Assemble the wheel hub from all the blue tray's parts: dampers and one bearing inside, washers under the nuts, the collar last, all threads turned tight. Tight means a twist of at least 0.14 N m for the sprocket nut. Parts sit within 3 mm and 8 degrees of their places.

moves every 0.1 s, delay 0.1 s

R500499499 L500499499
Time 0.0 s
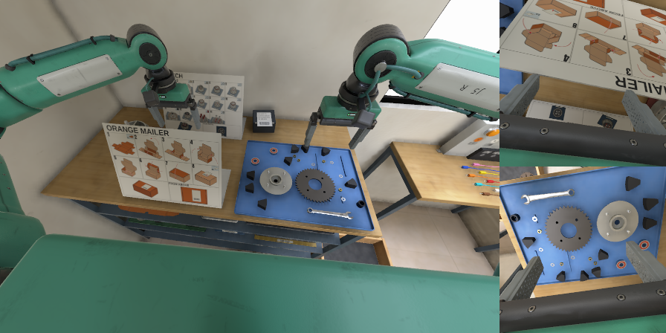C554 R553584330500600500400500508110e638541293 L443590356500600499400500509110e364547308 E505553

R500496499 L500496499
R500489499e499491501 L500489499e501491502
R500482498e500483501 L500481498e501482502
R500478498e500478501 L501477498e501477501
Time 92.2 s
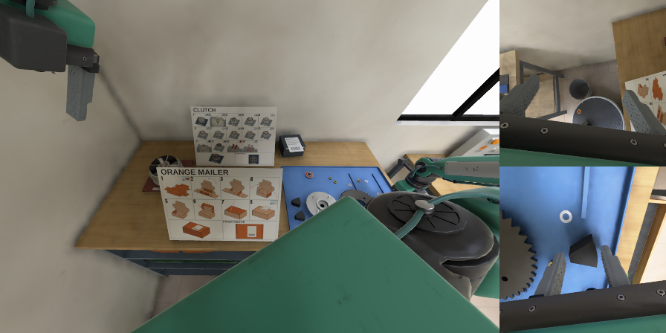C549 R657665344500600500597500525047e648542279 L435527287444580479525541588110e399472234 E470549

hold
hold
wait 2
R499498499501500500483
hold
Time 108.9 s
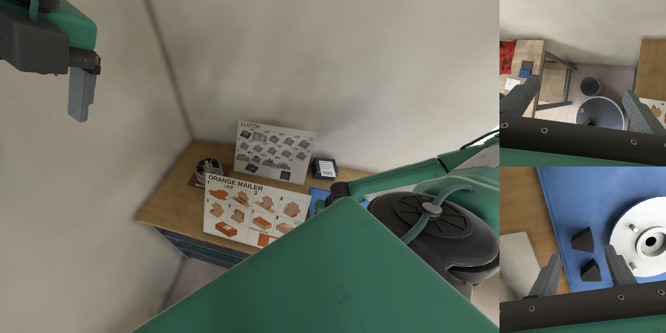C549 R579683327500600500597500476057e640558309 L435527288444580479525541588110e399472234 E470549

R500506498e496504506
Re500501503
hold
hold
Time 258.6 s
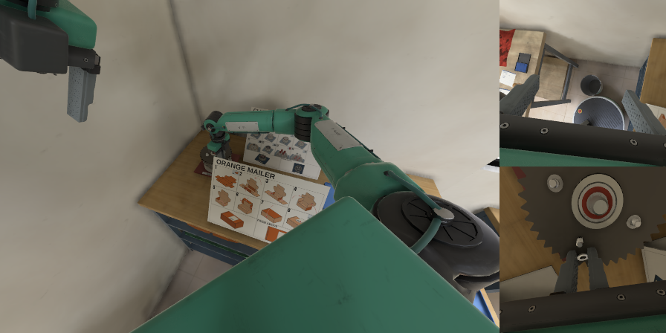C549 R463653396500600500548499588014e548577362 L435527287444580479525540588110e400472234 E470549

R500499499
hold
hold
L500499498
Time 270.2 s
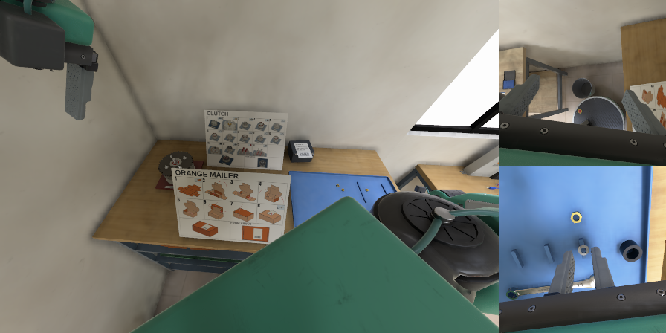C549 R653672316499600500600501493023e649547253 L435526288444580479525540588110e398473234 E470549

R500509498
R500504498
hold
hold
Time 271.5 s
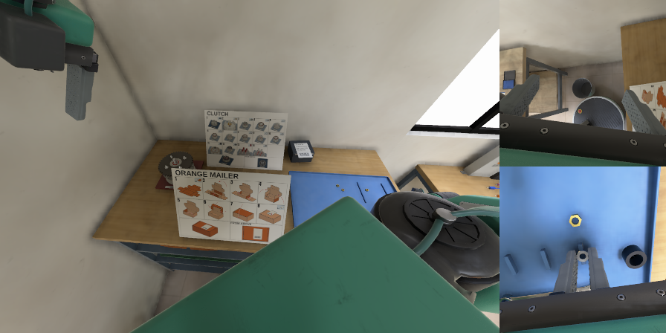C549 R653674316500600500600500493015e649549253 L435528288444580479525540588110e398473235 E470549

R489454504500499500500e495478485
R476451513500497500500e495477491
R462457522501495500500e497483503
R452469528500495500500e501492515
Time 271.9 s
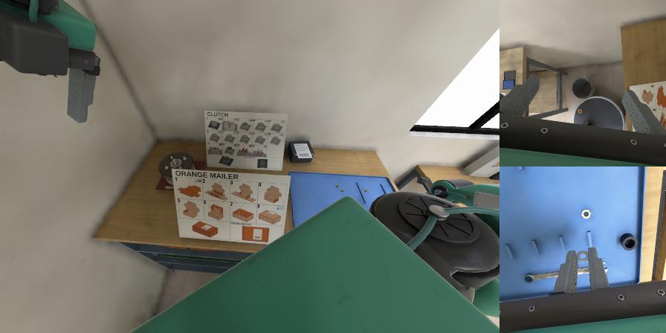C549 R646655321500600500600500496015e648539250 L435527288444580479525540588110e398473235 E470549

R446480531500495501500e503500527
R444486533500495501500e504506534 L500500499
R444487533500494500500e503509539
R443488532500495500500e503512541
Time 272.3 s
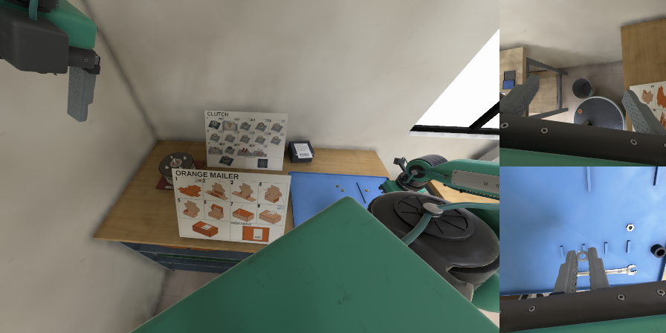C549 R626648332500600500600500503015e649539259 L435527288444580479525541588110e398473235 E470549

R443491532500495501500e501515546
R443493533501495501500e497517552
R444497532501495500500e494518554
R446499530500495500500e490521555
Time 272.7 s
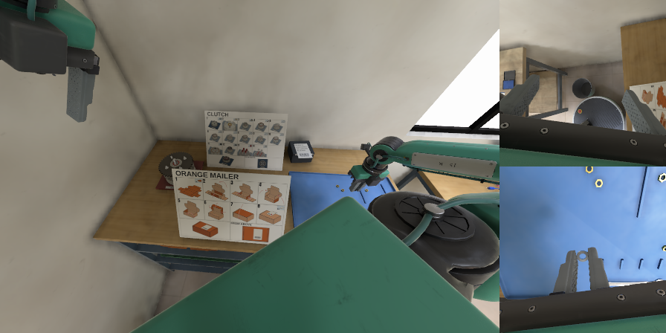C549 R602644347500600500599500511015e649545279 L435527287444580479525540588110e398473234 E470549

R452499527500496500500
R465498519
R479499510
R490499504
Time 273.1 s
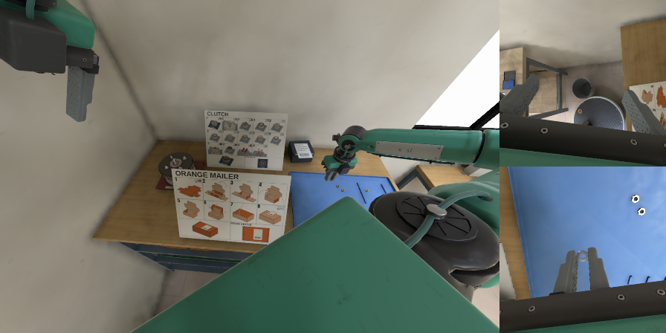C549 R581644358500600500599500516015e644553300 L435527287444580479525541588110e399473233 E470549

hold
hold
hold
B500500501
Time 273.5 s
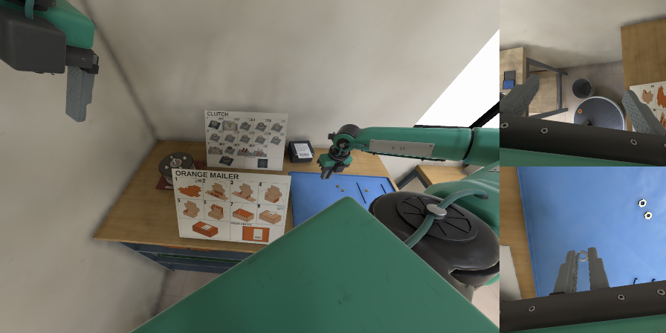C549 R579644360500600500599500516015e644553301 L435527287444580479525540588110e398473234 E470549

B500500509
B500500525
R499498498 B500500542
B500500556
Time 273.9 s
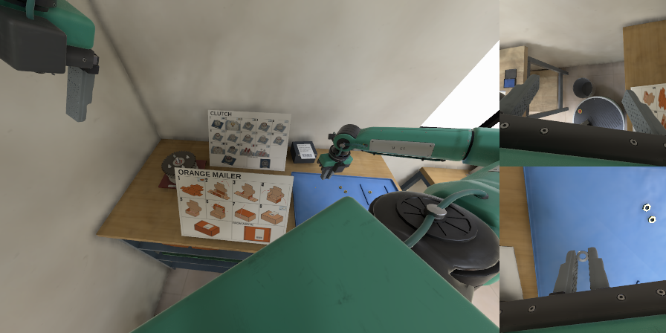C549 R579644359500600500599500516015e641553304 L435527287444580479525541588110e398473232 E470549

B500500564
B500500566
B500500562
B500500553
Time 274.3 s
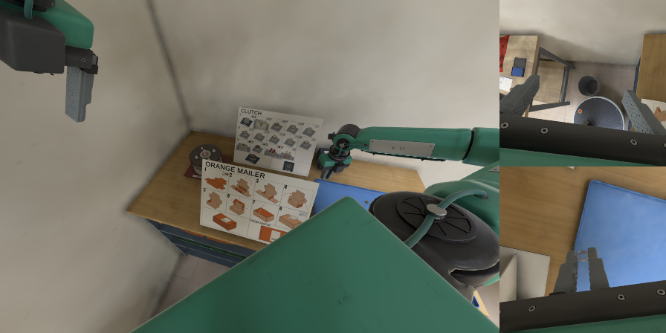C549 R580644359500600500599500516015e642553304 L435527287444580479525541588110e398473231 E470549

B500500540
B500500522
hold
hold
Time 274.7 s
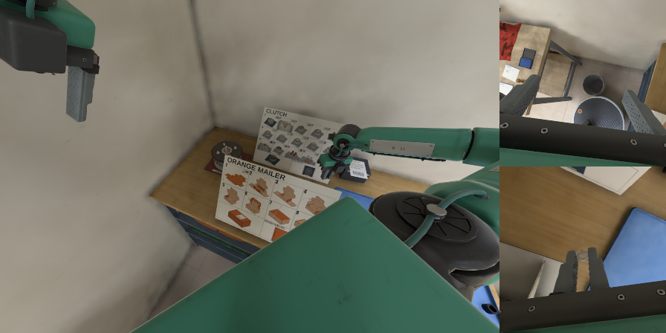C549 R580644359500600500599500516015e644553301 L435527287444580479525540588110e399473234 E470549

hold
hold
hold
R493498502
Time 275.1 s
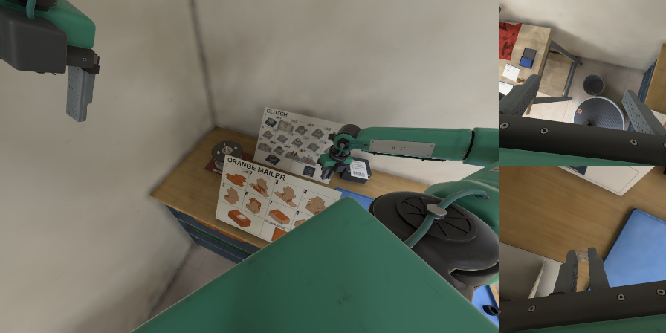C549 R580644359500600500599500516015e643553301 L435527287444580479525541588110e398473234 E470549

R485498507500501500500
R472499514500504500500
R460500521500507500500
R451500526500511500500
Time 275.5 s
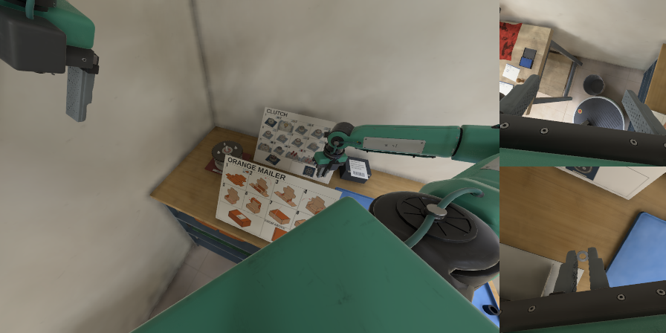C549 R571644364500600500599500512015e638557313 L435527287444580479525540588110e398473234 E470549

R446499529501515500500
R445498529501516500500
R444498529501516500500 L500499497
R445499529501516500500e455513545
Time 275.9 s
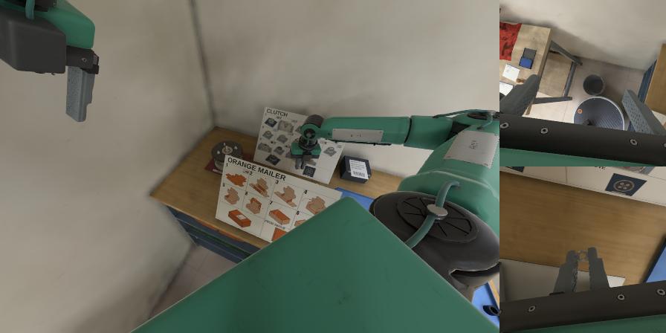C549 R551644375500600500600500494015e628562328 L435527287444580479525541588110e399473233 E470549

R445499529501517500500e454510541
R445498530501517500500e451508538
R445499529500516500500
R444498529500516500500
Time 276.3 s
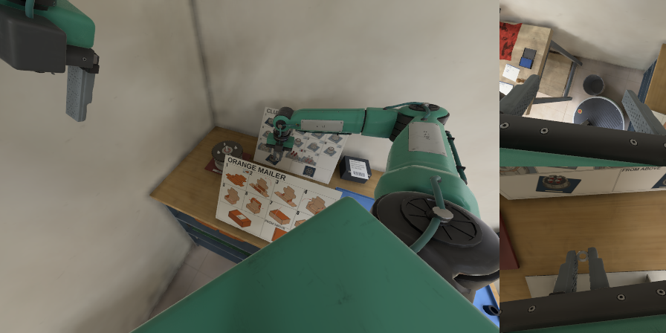C549 R525644390500600500594500466015e603568349 L435527287444580479525540588110e399472233 E470549

R445499529501517500500
R445499530501517500500
R445498530501516500500
R445498529501516500500
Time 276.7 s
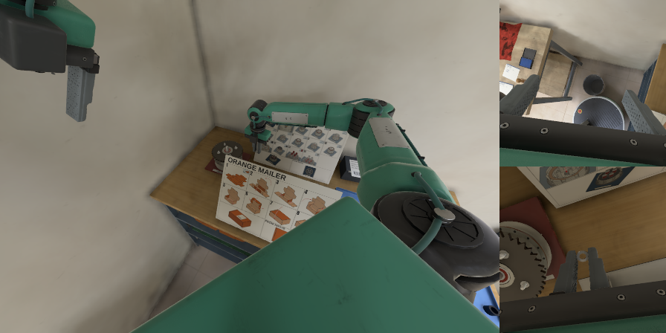C549 R504644401500600499585499447015e585571357 L435527287444580479525540588110e399472233 E470549

R445499529502516500500
R445499529502516500500
R447499529502515501500
R452503527501511501500
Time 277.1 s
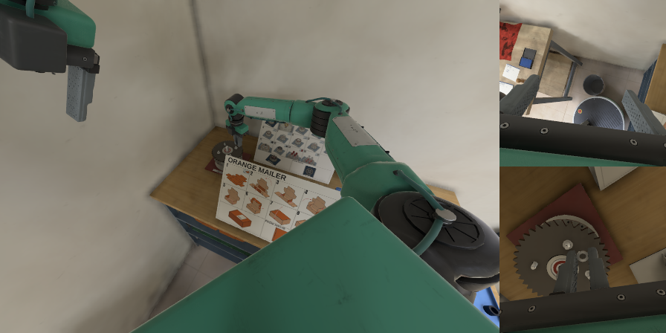C549 R481644414501600499569499428015e557574363 L435527287444580479525541588110e400472233 E470549

R461508522501507500500
R476513513
R492514504
R502509500
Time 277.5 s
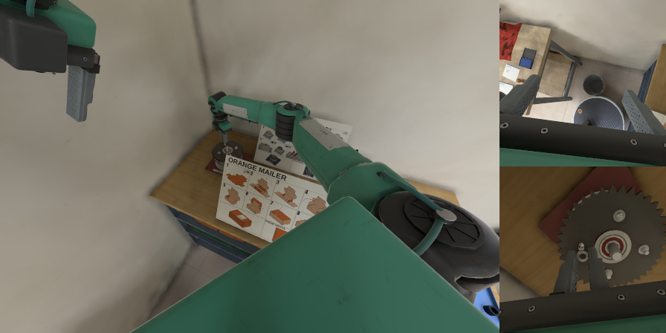C549 R464647423500600499560499420015e532576360 L436527287444580479525540588110e400472233 E470549

hold
hold
hold
hold
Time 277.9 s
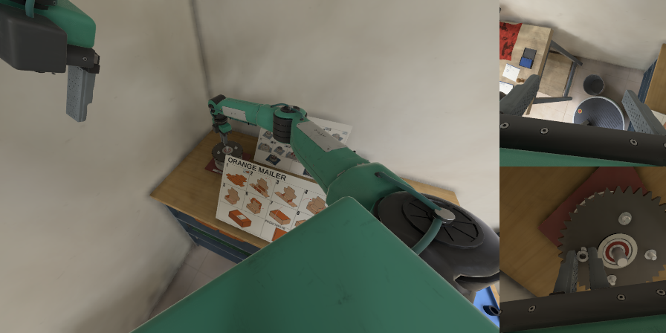C549 R464650424500600500560500420015e530577360 L436527287444580479525540588110e400472233 E470549

hold
hold
hold
R500498498
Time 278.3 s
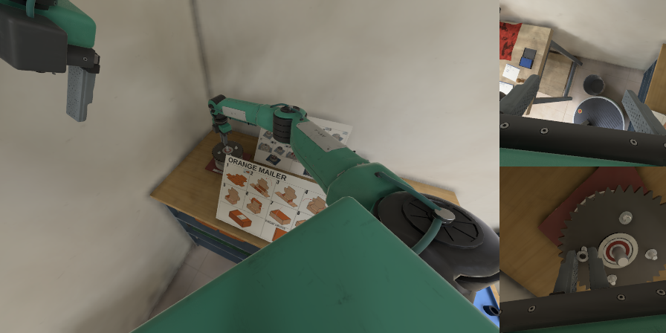C549 R464650424500600500560500420015e531578360 L436527287444580479525540588110e400472233 E470549

hold
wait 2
R502500498
R503501497
hold
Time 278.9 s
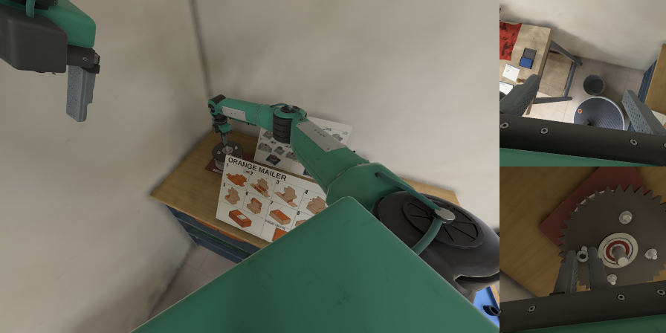C549 R464650423500600500560500420015e531578360 L436527287444580479525540588110e400472233 E470549

hold
hold
R500499499
hold
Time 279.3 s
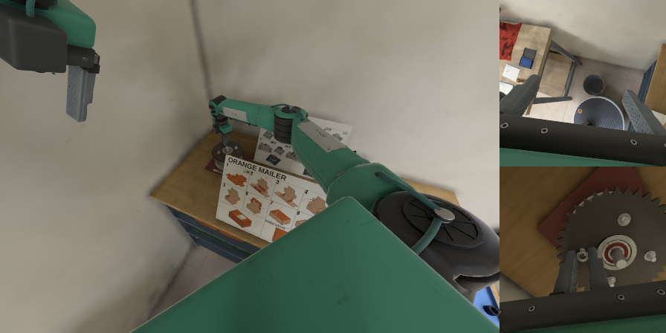C549 R464651423500600500560500420015e531578360 L436527287444580479525540588110e400472233 E470549

R500500498
R500502498
R500503498
R500503499
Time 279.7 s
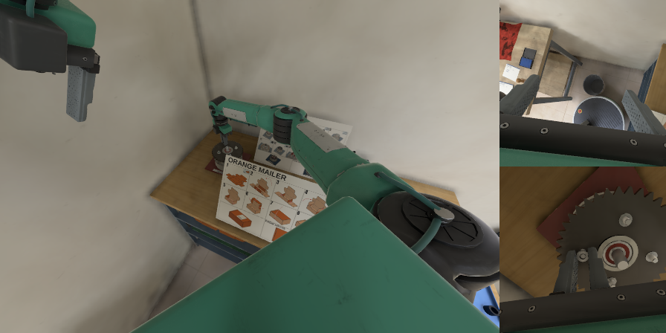C549 R464652423500600500560500420015e531578360 L436527287444580479525540588110e400472233 E470549

R500503499
R501504498
hold
hold
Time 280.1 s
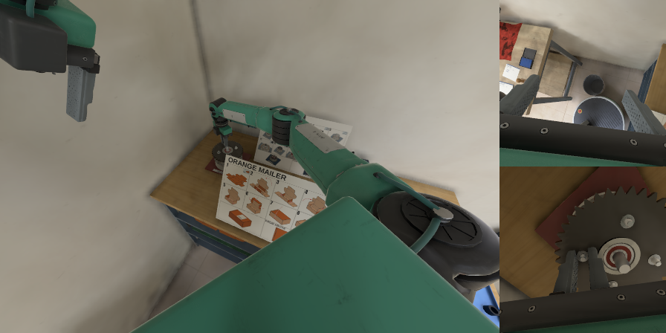C549 R464654423500600500560500420015e530579359 L436527287444580479525540588110e400472233 E470549

R500499499
hold
hold
R500498498501500500510
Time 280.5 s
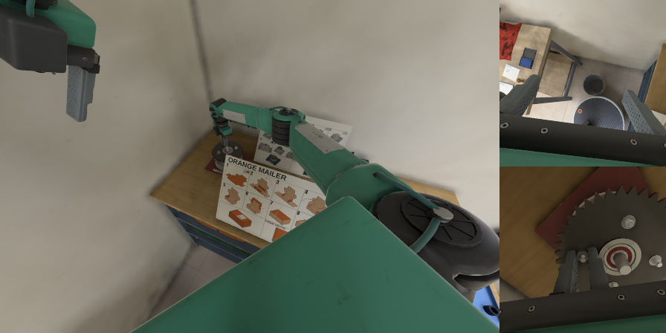C549 R464654424500600500560500420015e530579359 L436527287444580479525540588110e400472233 E470549

R500498498501500500508
R501499498500500500500
hold
R500497498
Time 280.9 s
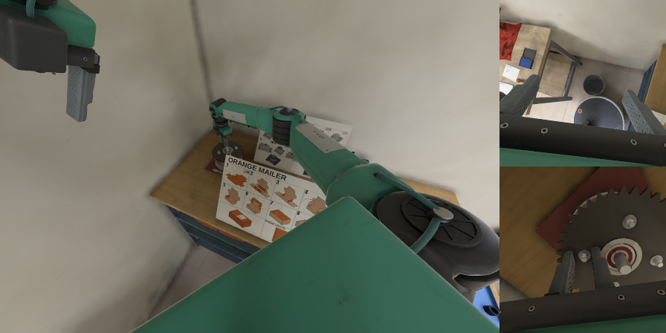C549 R464654424500600500560500420023e530579359 L436527287444580479525540588110e400472233 E470549

R500491498
R503484497
R513477492500499500500
R526475485500498500500
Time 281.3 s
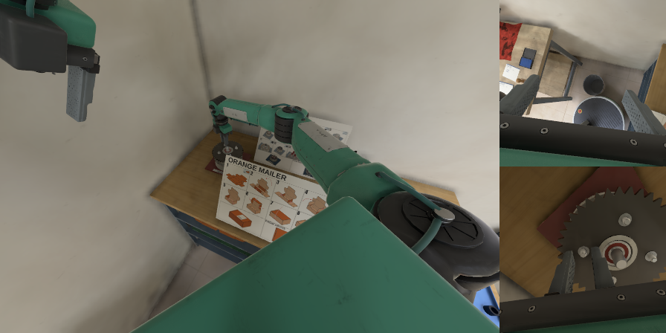C549 R466648422500600500561500421023e536577361 L436527287444580479525540588110e400472233 E470549

R542482478500496500500
R554493472499493500500e567494502
R559500469499489500500e570494496
R559501469499487500500
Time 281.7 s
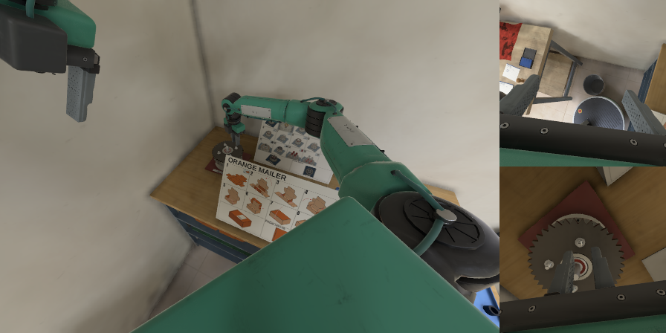C549 R483644414500600501567501426023e557574363 L436527287444580479525540588110e400472233 E470549

R558500469499486500500
R558500469499486500500
R558500468499486500500
R558500468499486499500
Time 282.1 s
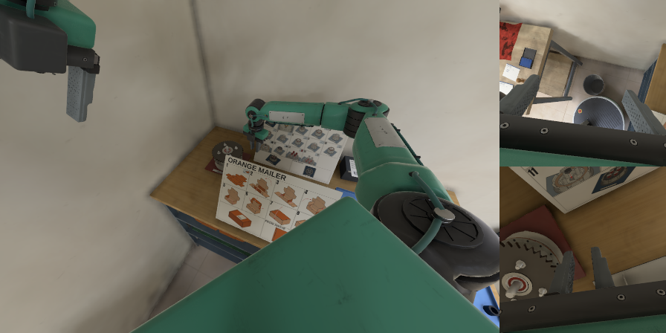C549 R508644402500600501580501440023e585571357 L435527287444580479525541588110e399472233 E470549

R559500468499485499500
R558500469499485500500
R558500469499486500500
R558500469499486500500
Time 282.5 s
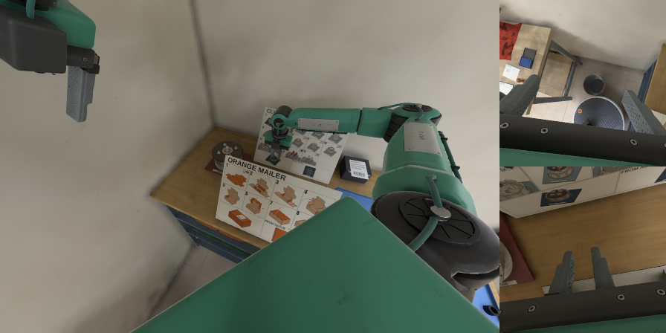C549 R536645388500600500592500461023e614567341 L435527287444580479525541588110e399473233 E470549

R557500469500486500500
R557499469500486499500
R556499470500486499500
R557499470499486500500
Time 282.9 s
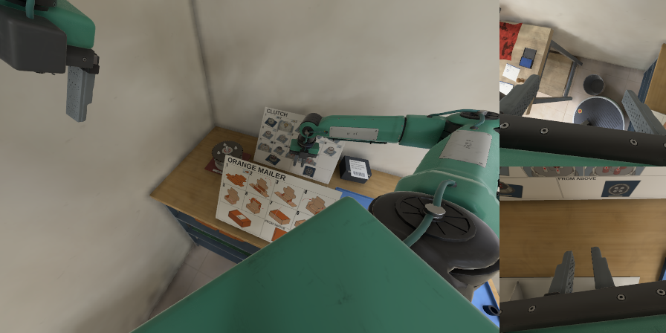C549 R560645375500600501598500482023e632561322 L435527287444580479525541588110e399473234 E470549

R557499470499487500500
R557499470500487500500e527483450
R557500469500486500500
R557499470500486500500
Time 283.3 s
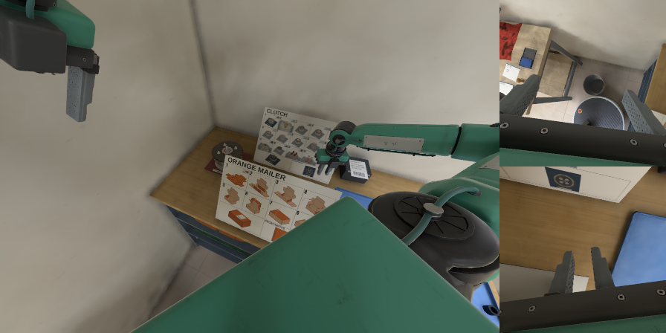C549 R582645365500600501600500499023e642554306 L435527287444580479525541588110e399473234 E470549

R557499469499486499500
R557499470500486499500e510482453
R557500470500485500500e508485451
R557499470500486500500e504485456
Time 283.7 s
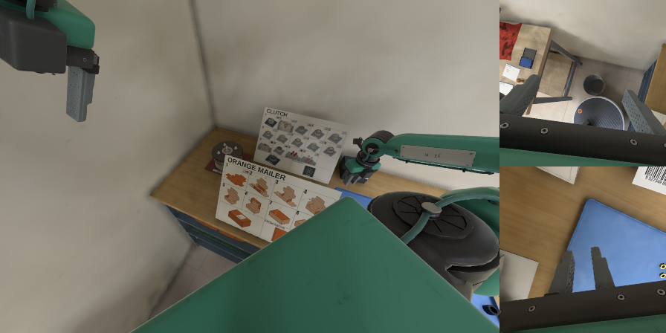C549 R610645351500600500597500523023e649544279 L435527287444580479525541588110e398473234 E470549

R557499469500486500500e501485460
R557500470500486500500e500488463
R557503470500486499500e499492466
R556508470500486499500e499497471
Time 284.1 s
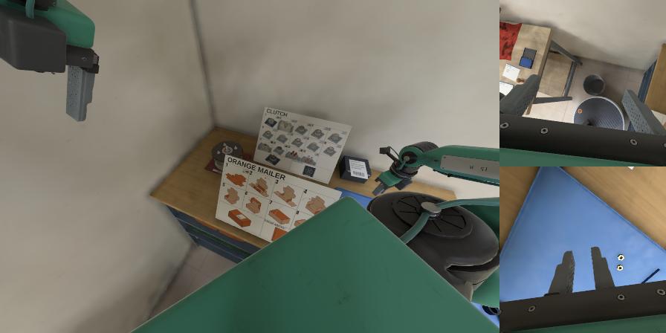C549 R631646340500600500592500540023e649540266 L435527287444580479525540588110e398473234 E470549

R550520473500487500500
R543533477500489500500
R529544484500492499500e503517510
R517546490500495499500e504522517
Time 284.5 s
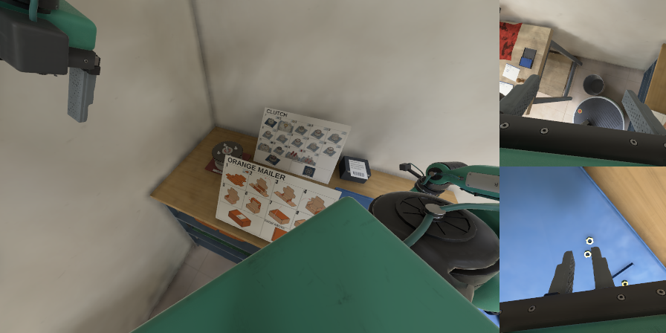C549 R653660330500600500583500556023e649543260 L435527288444580479525540588110e398473235 E470549

R507535495e503518516
R502521498
R499509498
R499501498500500500500
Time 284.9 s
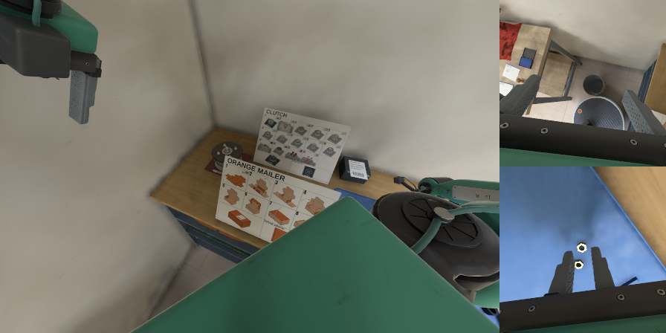C549 R654672329500600500582500557023e650549264 L435528287444580479525541588110e398473234 E470549

hold
hold
hold
hold
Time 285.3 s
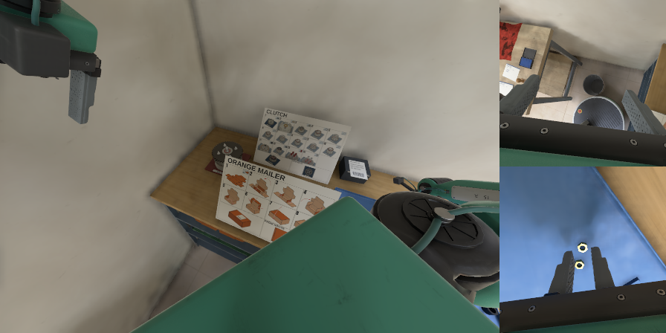C549 R655672329500600500582500557023e650549264 L435528288444580479525540588110e398473235 E470549

R499499500
R499499500
hold
hold
R500503499500499500500
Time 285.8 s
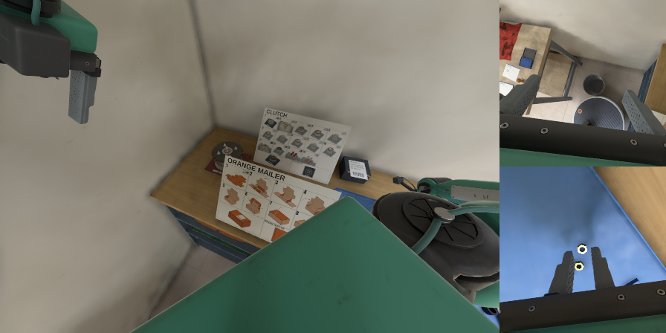C549 R655672329500600500582500557023e650549264 L435528288444580479525541588110e398473235 E470549

R500506498500498500500
R499509498500498500500
R499511498500498500500
R499510498
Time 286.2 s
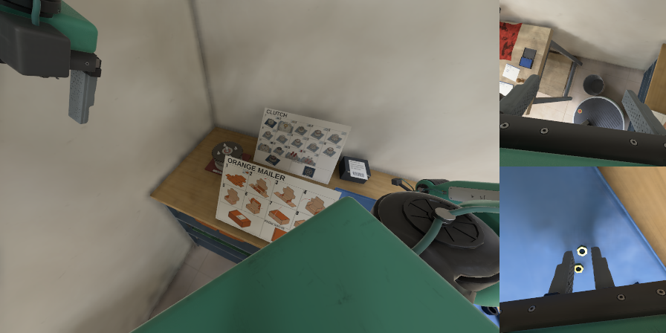C549 R655675329500600500581500559023e650550266 L435528288444580479525540588110e398473235 E470549

R500506499
R500502499
hold
hold
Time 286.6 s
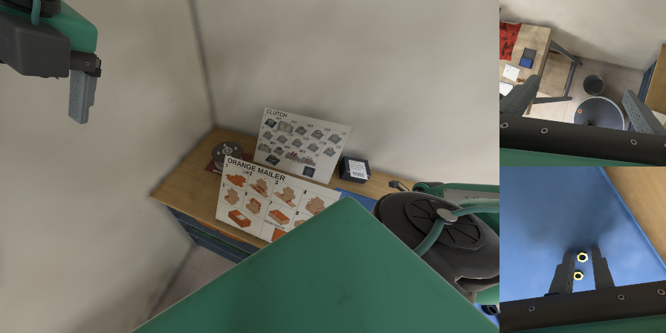C549 R654678329500600500580500560023e650552269 L435528287444580479525540588110e398473234 E470549

hold
R500499499500500500486
hold
hold
R499499499501500500495
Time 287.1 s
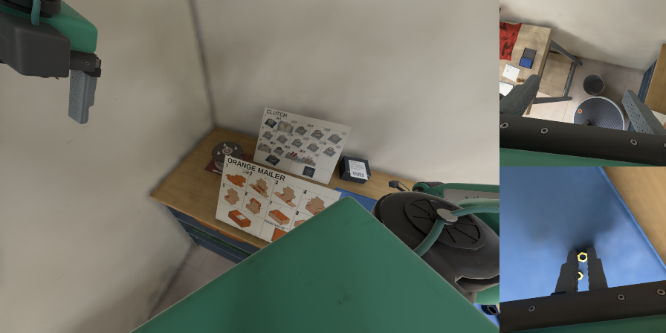C549 R655678329500600500580500560012e650552269 L435528288444580479525540588110e398473234 E470549

R499498499
R499493498
R500486499e500497492
R499471499500499500500e499490484
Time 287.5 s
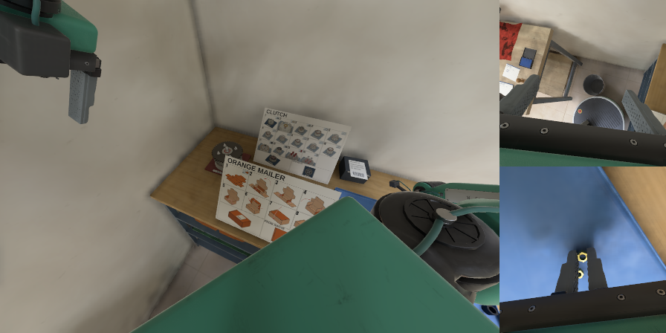C549 R654676329500600500580500560012e650551268 L435528288444580479525541588110e398473234 E470549

R496456501500498500500e498483478
R488446504500494500500e496477479
R478443509500489500500e496478484
R464452516500483500500e497485495
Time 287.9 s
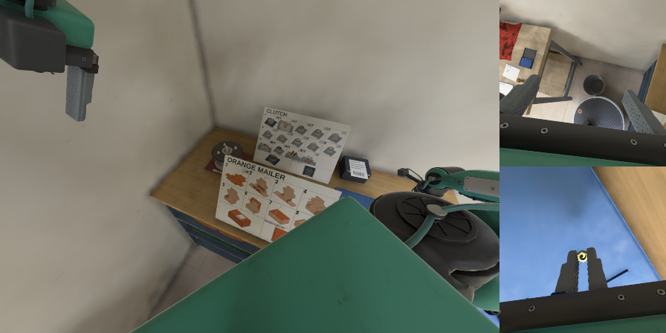C549 R651656330500600500576500565012e649542259 L435527287444580479525541588110e398472234 E470549

R453464523500479500500e499492509
R446479527499477500500e501500523
R442490529500476500500e502506533
R440497529500475501500e502510538
